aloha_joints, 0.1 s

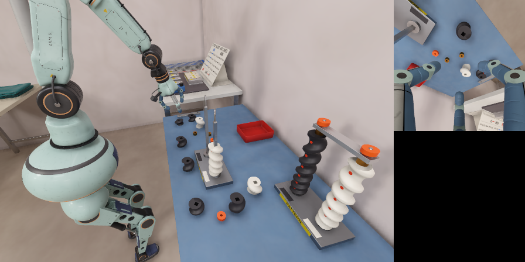R joints 10 5 133 24 19 -114, 390 -43 245, 30 6 -95, 11 99 10, 70, tips 0 -43 147, 37 21 146, -37 22 147. Torso joints 269. Base. Camera 78 -774 619, 41 72 -56, 84 -53 -7
[0.173, 0.089, 2.317, 0.414, 0.332, -1.983, 0.49, 0.000, -0.043, 0.147, 0.037, 0.021, 0.146, -0.037, 0.022, 0.147, 0.269, 0.000, 0.000, 0.000]

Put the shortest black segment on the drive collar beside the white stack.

[0.036, 0.196, 2.247, 0.309, 0.318, -2.007, 0.49, 0.000, -0.043, 0.147, 0.037, 0.021, 0.147, -0.037, 0.021, 0.147, 0.269, 0.000, 0.000, 0.000]
